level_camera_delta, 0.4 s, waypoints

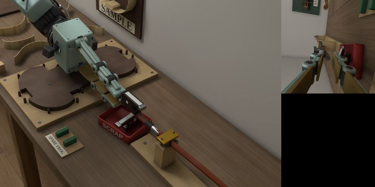R -35 582 696, 62 17 -77, -10 99 14, 24. Camera 657, 3 64 77, 100 -5 0

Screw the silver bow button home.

R500500500454487559499
